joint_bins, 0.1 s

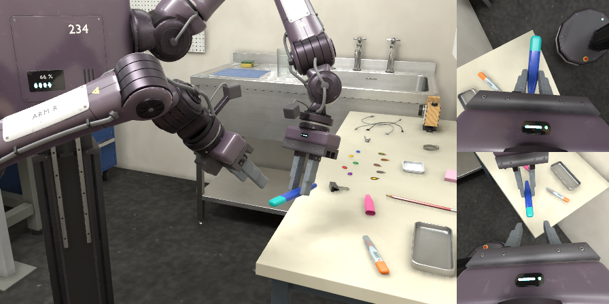R joints 58 -7 -59 82 -72 -22 -128, 391 279 172, -5 69 -72, 98 18 10, 44. L joints -10 136 -38 120 -7 31 -130, 361 411 113, 17 -33 -93, -97 -22 -9, 22. Torso joints 704. Camera 1030 -78 477, -85 41 -33, 44 90 1

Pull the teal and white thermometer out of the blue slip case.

128 127 127 126 130 128 127 102 128 128 128 128 128 128 128 34 128
